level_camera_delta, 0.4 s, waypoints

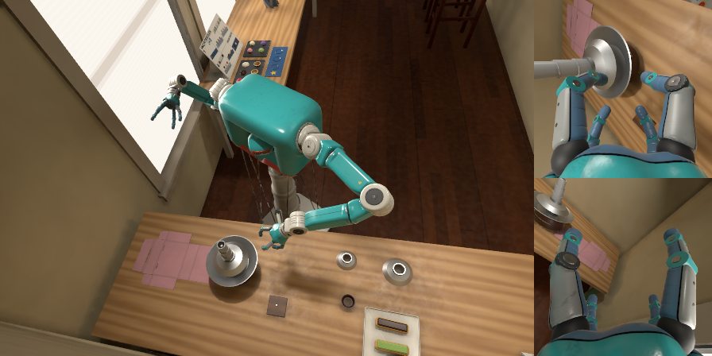R -631 1009 1073, -18 17 -97, -98 2 18, 126, tips 0 -73 123, 72 0 123, 0 72 123, -72 0 123. L -178 1228 523, -65 76 4, 40 30 87, 62, tips 0 40 122, 36 0 122, 0 -36 122, -36 0 122. Base. Camera 1456, -12 82 56, 99 15 0

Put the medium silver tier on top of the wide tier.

R500500500 L620518511518464471507t500502501i506500501m500495501r494500501 B500500500
